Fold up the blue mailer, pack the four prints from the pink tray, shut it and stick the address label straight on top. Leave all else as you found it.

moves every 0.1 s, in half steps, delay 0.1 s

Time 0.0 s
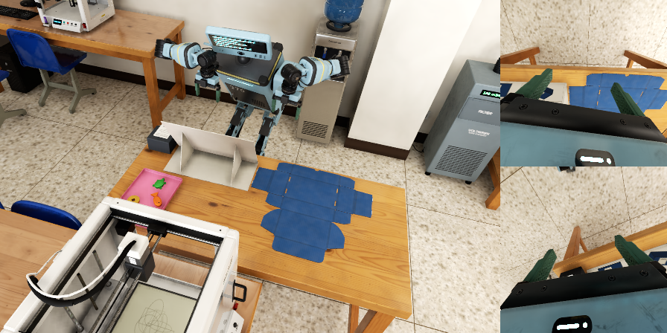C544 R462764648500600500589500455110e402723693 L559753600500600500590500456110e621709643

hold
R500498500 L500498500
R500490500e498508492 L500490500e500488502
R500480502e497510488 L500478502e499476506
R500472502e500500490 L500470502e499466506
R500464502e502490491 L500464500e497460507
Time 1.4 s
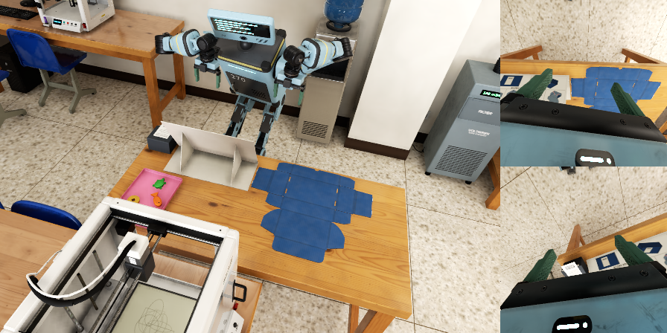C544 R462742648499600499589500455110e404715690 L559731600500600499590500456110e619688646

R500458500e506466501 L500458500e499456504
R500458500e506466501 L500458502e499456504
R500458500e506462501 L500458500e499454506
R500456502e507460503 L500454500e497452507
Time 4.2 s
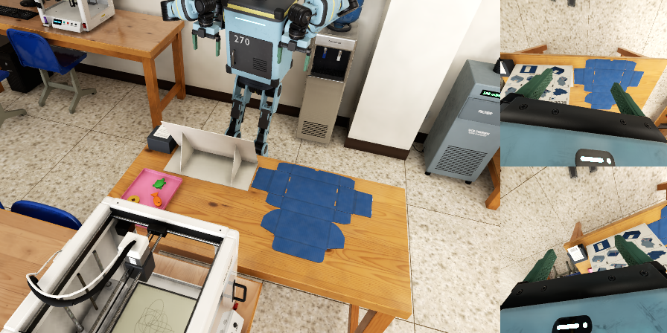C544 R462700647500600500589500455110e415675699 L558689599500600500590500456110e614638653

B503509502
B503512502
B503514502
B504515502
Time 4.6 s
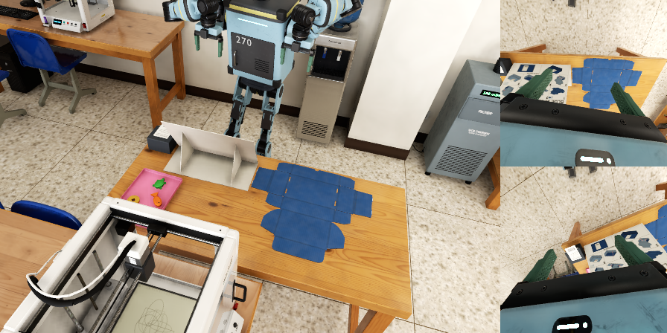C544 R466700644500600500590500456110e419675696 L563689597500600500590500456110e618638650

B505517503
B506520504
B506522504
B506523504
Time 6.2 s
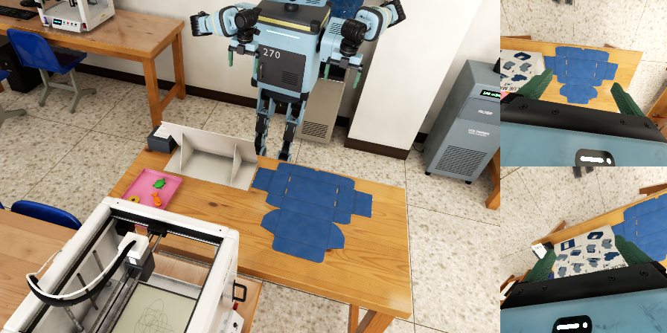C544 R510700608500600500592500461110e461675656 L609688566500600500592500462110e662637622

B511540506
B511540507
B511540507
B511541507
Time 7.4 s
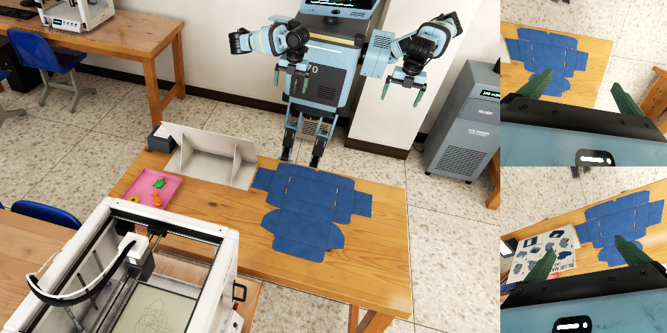C544 R559700572499600500594500466110e507675617 L660689536500600500594500467110e709637596

B510538507
B510537506
B510536506
B509535506
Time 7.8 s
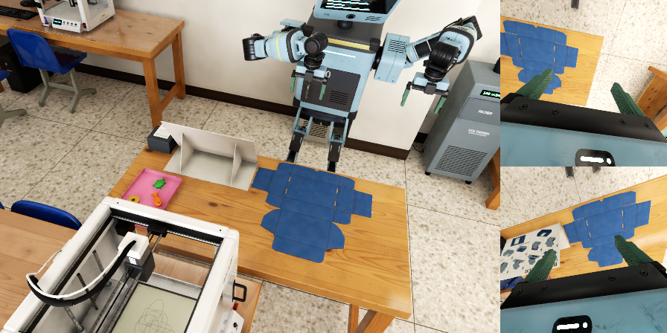C544 R573700563500600500595500468110e518675608 L675689529500600500595500469110e721637590

B509534506
B509533505
B509531505
B508529505
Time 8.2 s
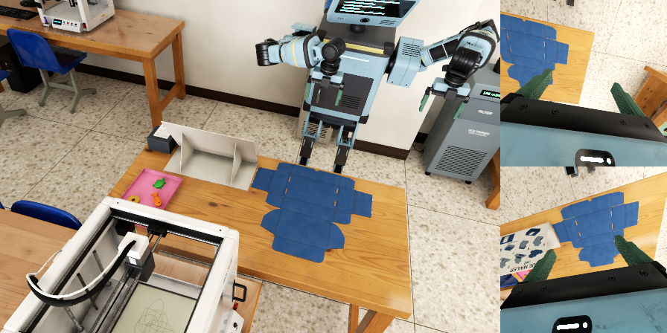C544 R587700553500600499595500470110e531675598 L690688521500600500596500471110e735637583

R498500500 B507528505
B507526504
B507525504
B506523504
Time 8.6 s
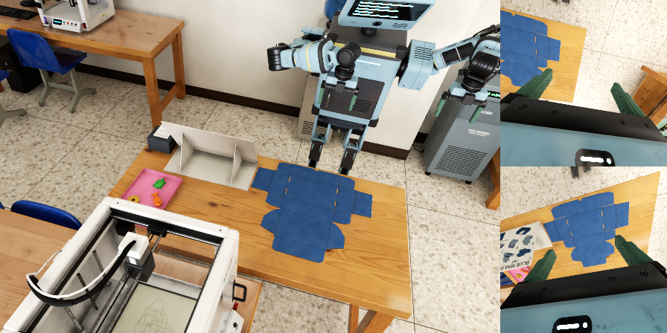C544 R600700545499600499596500471110e545675588 L703688515500600500596500472110e749637577

B506521504
B505519503
B505517503
B504515502
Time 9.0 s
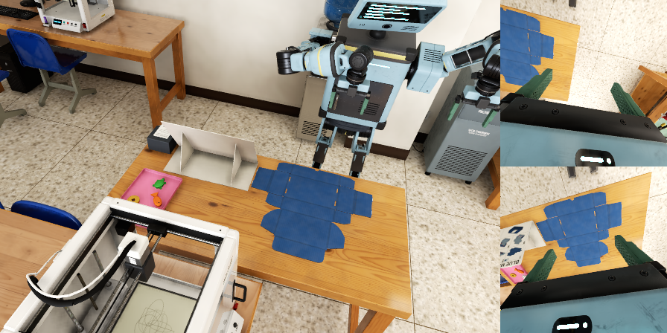C544 R609700540500600499596500472110e553675582 L712688510500600500596500473110e757637573

B503512502
B503510502
B503509502
B502507501
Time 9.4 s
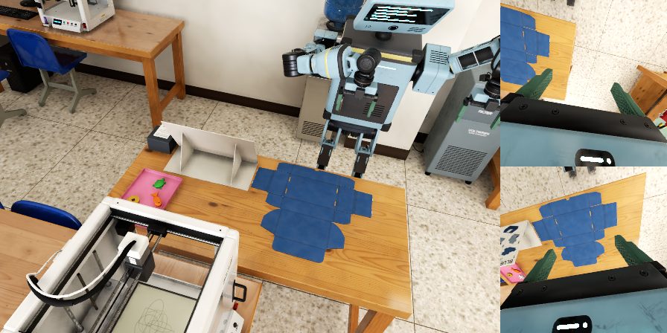C544 R614700537499600499596500473110e557675580 L717689508500600500596500474110e760638571

B501504500
hold
hold
hold
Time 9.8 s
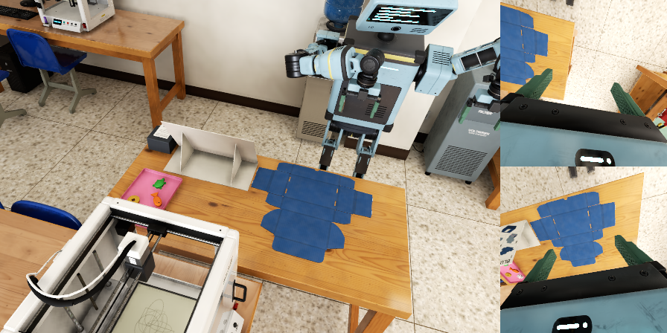C544 R616700536499600500596500473110e559675578 L719689507500600500597500474110e762637570

hold
hold
hold
hold
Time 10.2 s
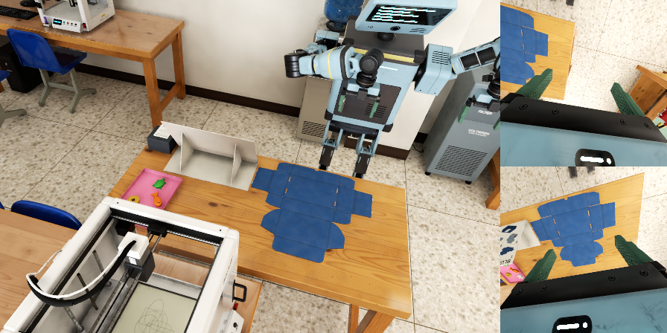C544 R615700536500600499596500473110e558675578 L719688507500600500597500474110e762637570

hold
E495502
E477508
E454515
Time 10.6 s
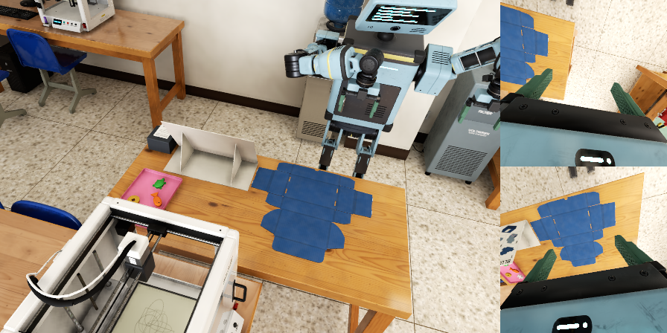C544 R615700536500600499596500473110e558675578 L719688507500600500596500474110e762637570

E441519
E449517
hold
hold
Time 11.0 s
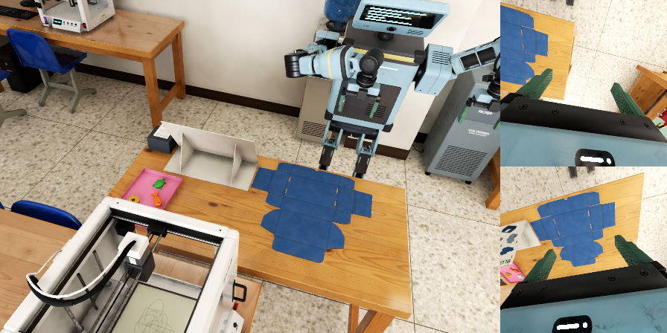C544 R615700536500600499596500473110e558675578 L719688507500600500596500474110e762637570

hold
hold
hold
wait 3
L504498499
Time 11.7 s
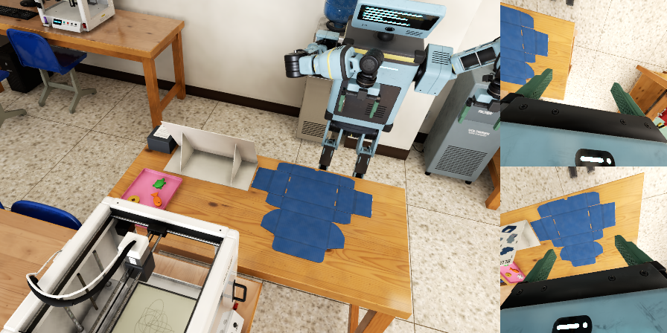C544 R615700536500600499596500473110e558675578 L719688507500600500596500474110e762637570

L508494500498498501500
L515492500496498501500
L520488503494498500500
L525486501492498500500
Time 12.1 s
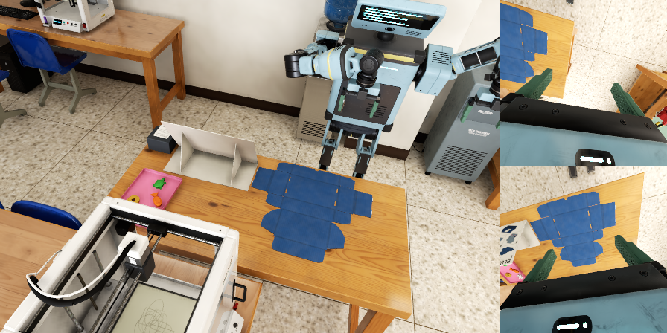C544 R615700536500600499596500473110e558675578 L722687507500600497597500475110e764638572

L530482502490496503500
L534482503490496503500
L538480504488496501500
L541478505486494502500e531506535
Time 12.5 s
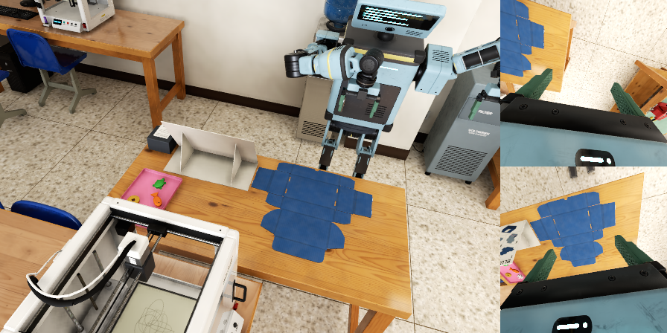C544 R615700536500600499596500473110e558675578 L729683508498599490597499478110e771639578

L545478506487494504500e534508540
L546478508485496504500
L548478507483496505500
L548482507483494505500
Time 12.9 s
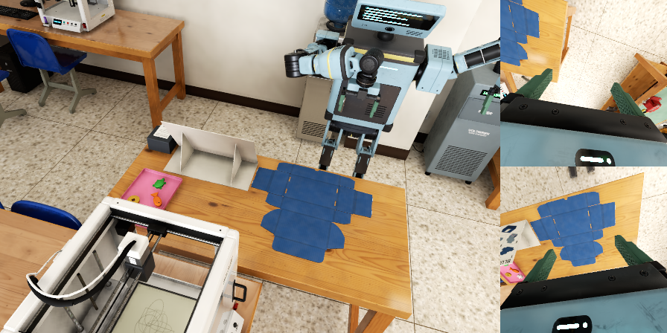C544 R615700536500600499596500473110e558675578 L737679509496598479598500481110e777641584

L546482508483494505500
L544482510483496507500
L542484509481498507500e539540535
L540488507479498508500e538544533
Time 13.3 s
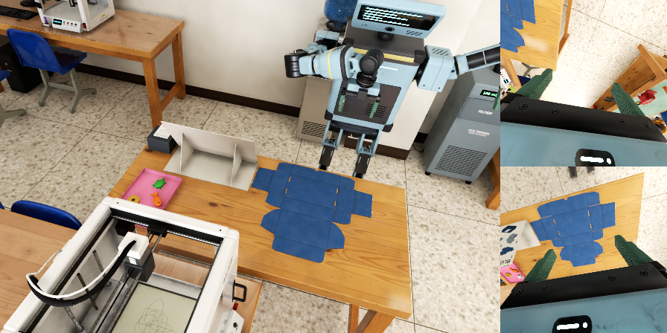C544 R615700536500600499596500473110e558675578 L748675511491593465599503484110e788651593

L533488507479498506500e537550527
L526488505479500506500e533554522
L521492502477502508500e529556515
L515490500477502508500e527562509
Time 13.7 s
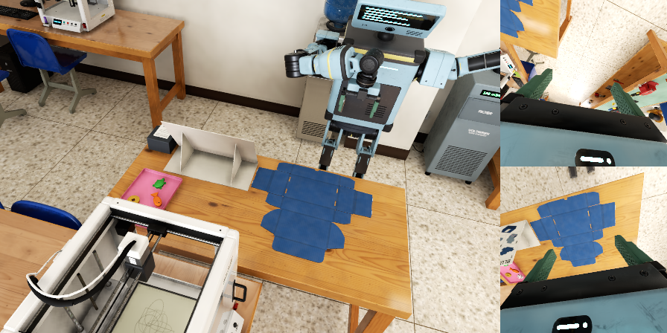C544 R615700536500600500596500473110e558676578 L754673512486586450598506483110e795663598

L508484498475504507500e523562500
L499488496477506507500e518564491
L490488493477508507500e514562484
L482504487480512504500e509566473
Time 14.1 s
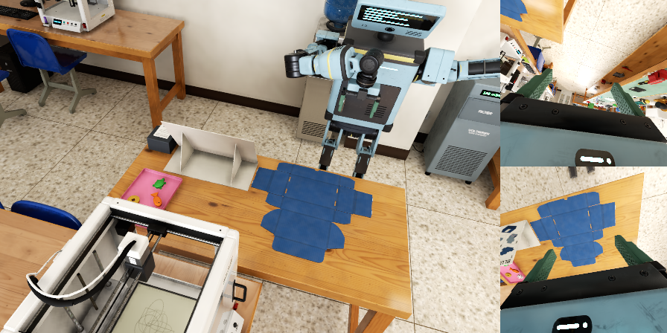C544 R615700536500600499596500473110e558675578 L754670512480576438597508479110e799673598

L468530476487520499500e501564458
L451566468498530494500e493564446
Re501496502 L441584467505536488500e486560442
L430588472506540484500e481552441
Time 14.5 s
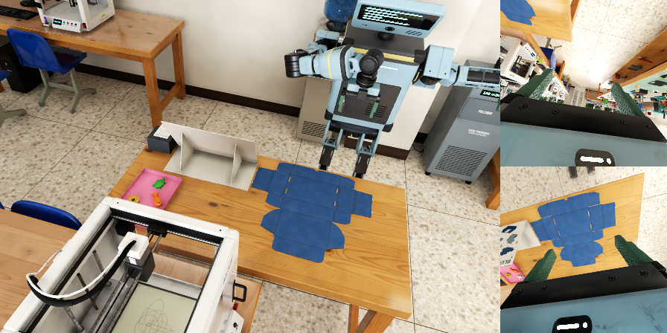C544 R616699536500600499596500473110e559674579 L744681506469573439591503458110e798690586

L419590477507542481500e473546433
L415578485505542482500e469540436
L410570490503544480500e469530442
L407570495503546480500e465522441
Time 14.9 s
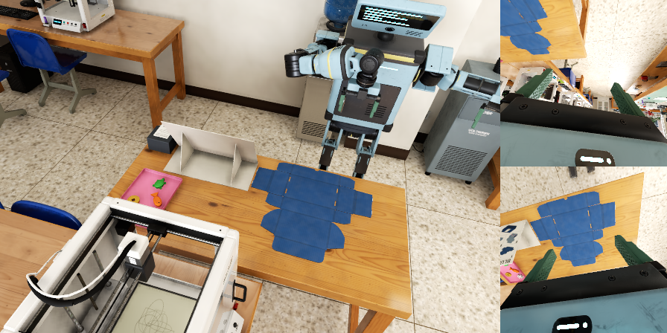C544 R615700536499600499596500473110e558675578 L726699502463580453572493431110e792698572

L407560502500546479500e461516443
L410554507498544480500e459514445
L414546512496542480500e458508447
L417546515496542480500e457504452
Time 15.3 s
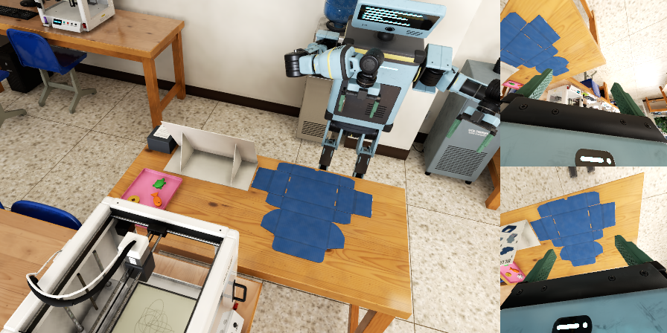C544 R615700536500600500596500473110e558675578 L706711503462586465544483412110e783701560

L424538518494540479500e458498456
L431534520495538481500e459494460
L437536520495536481500e460494463
L443528520495534481500e462490467
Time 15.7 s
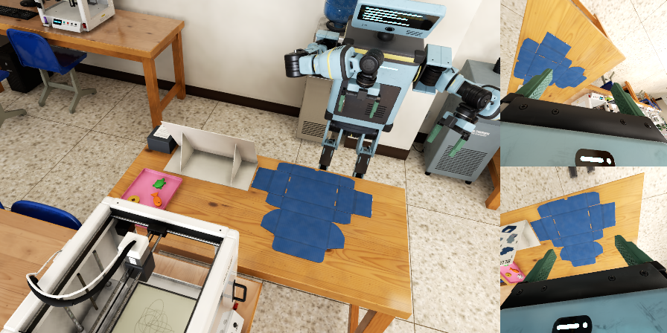C544 R615700536500600500596500473110e558675578 L691719507466590472514475404110e774700551

L452522520495530483500e465488471
L459524518496528485500e468490476
L465522516494526485500e473492479
L471514515494522487500e476488482
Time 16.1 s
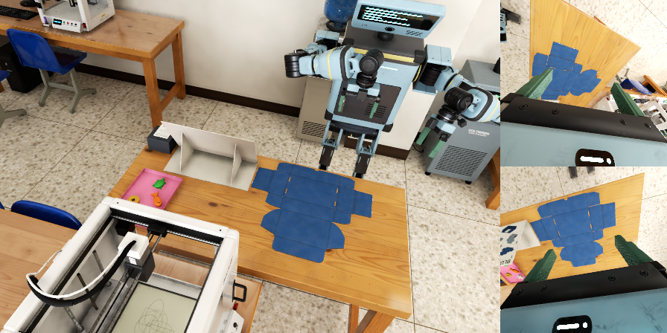C544 R615700536500600499596500473110e558675579 L681723511472593474489470405110e767698546

L477516513497516488500e479492485
L482508509496514493500e483492490
L486506508498512494500e488494493
L491508507498508494500e490496494
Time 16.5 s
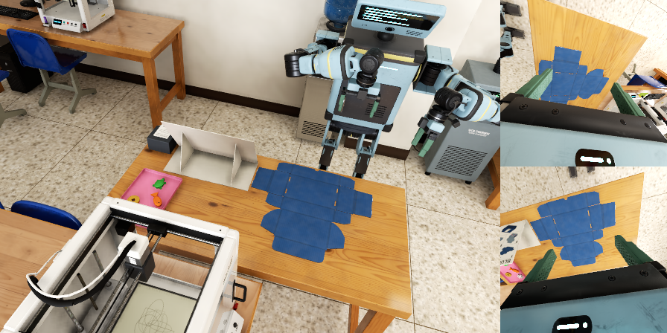C544 R615700536500600499596500473110e558675579 L677726513476594475477470408110e763696543

hold
L498500501
hold
hold
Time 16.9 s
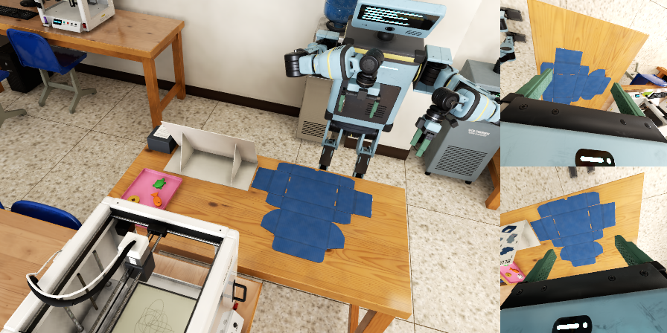C544 R615700536500600499596500473110e559675579 L676726514477594475475469408110e763696543

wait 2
R504500501501500498500
R509502502500502494500
R516506504502502491500
R523508506504502486500e496506499
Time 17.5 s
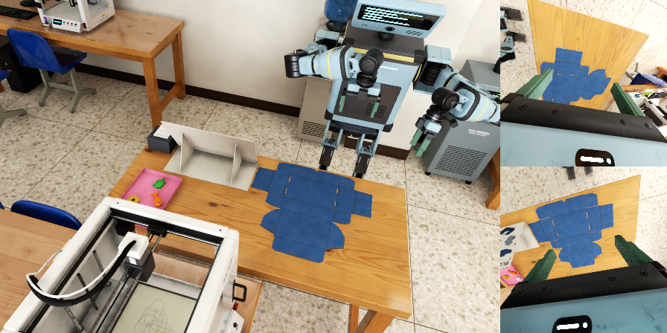C544 R617700536503600500596497472110e558676578 L676726514477594475475469408110e763696543

R531506506505504482500e496504501
R535506507507506479500e494506502
R541502511507506475500e494506502
R545506512511508472500e492512502
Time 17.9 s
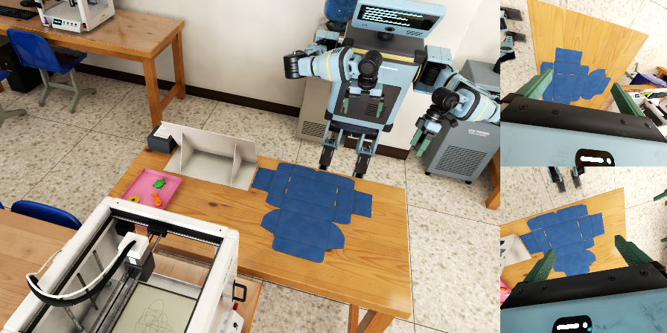C544 R625702538519598505593484468110e557677579 L676726514477594475475469408110e763696543

R552498514512510468500e492512502
R556494515515512465500e492514502
R559490517518514462500e490516501
R563482517521518459500e488516503
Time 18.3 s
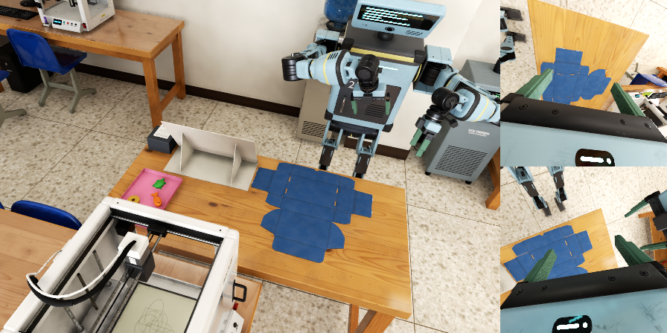C544 R636701542543589513584465458110e556680579 L676726514477594475475469408110e763696543

R563474517525520456500e488516503
R563464515529522454500e489516505
R559458510534524453500e488520503
R555448503538528452500e489520505
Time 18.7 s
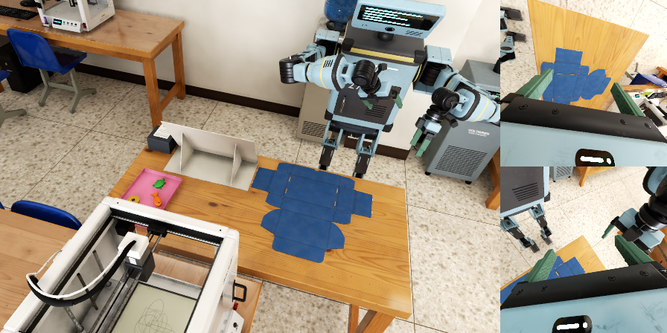C544 R650693545572566520561452437110e554683580 L676726514477594475475469408110e763696543

R549442496544530450500e487524506
R540432489548532451500e487522506
R530432475553534452500e487524506
R521430463557534451500e487524506
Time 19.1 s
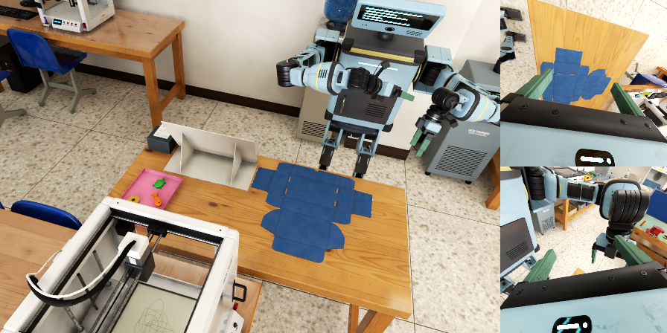C544 R659680543594529517527465410110e551688581 L676726514477594475475469408110e763696543

R509432452561536451500e486524508
R495444437567538452500e486526508
R481450426572538453500e486524510
R470466415574538454500e486526510
